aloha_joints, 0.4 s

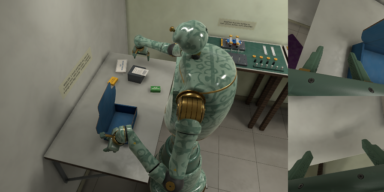R joints 25 49 -3 65 65 -108 -64, 399 -650 71, -4 -28 -96, 99 -14 0, 109. L joints 4 40 -15 129 56 -92 65, 420 244 144, 57 -15 -81, -1 -99 17, 55. Torso joints 409. Base. Camera 127 832 1145, 12 -69 -71, -99 -17 1
[0.074, 0.690, -0.259, 2.246, 0.983, -1.610, 1.141, 0.50, 0.429, 0.862, -0.058, 1.131, 1.131, -1.886, -1.125, 0.99, 0.409, 0.000, 0.000, 0.000]

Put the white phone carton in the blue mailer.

[0.069, 0.692, -0.255, 2.243, 0.985, -1.601, 1.135, 0.50, 0.427, 0.862, -0.058, 1.141, 1.134, -1.896, -1.114, 0.99, 0.409, -0.008, -0.056, 0.187]
